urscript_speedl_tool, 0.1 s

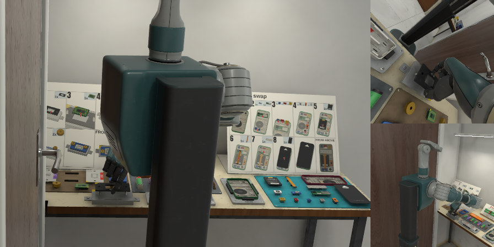R -156 723 1662, -33 94 -7, 16 -1 -99, 33, tips 15 13 124, 15 78 126, 6 45 63, -10 43 56, -22 42 51. Base. Camera 768, 3 29 96, 100 -9 0

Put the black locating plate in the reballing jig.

speedl(in_tool([0.013, 0.003, 0.020, 0.00, 0.00, 0.00]), a=5)
rq_move(206)
set_thumb([0.000, 0.000, 0.000])
set_index([0.000, 0.000, 0.000])
set_middle([0.000, 0.000, 0.000])
set_ring([0.000, 0.000, 0.000])
set_little([0.000, 0.000, 0.000])
set_base([0.000, 0.000, 0.00])
